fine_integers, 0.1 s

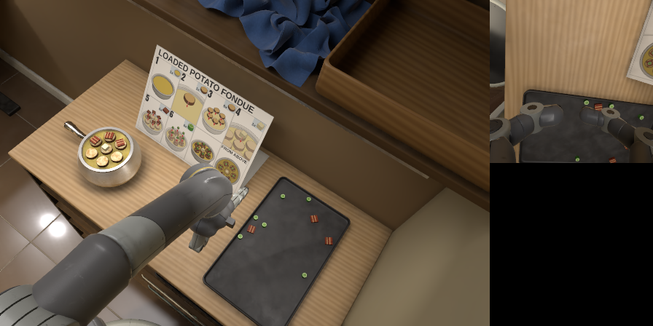R 501 151 953, 10 5 -99, 91 41 11, 19, tips 0 -22 158, 30 124 157, 0 20 160, -30 125 157. Base. Camera 285 -141 1923, 36 35 -87, 79 -61 8
50078,15121,95280,16745,25919,1461,1930,0,-2231,15765,3034,12449,15696,0,2030,16010,-3034,12491,15673,0,0,0

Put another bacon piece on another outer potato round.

55182,13294,92070,16700,25826,1533,1977,0,-2219,15771,3034,12435,15698,0,1986,16012,-3034,12529,15699,15,2,-1
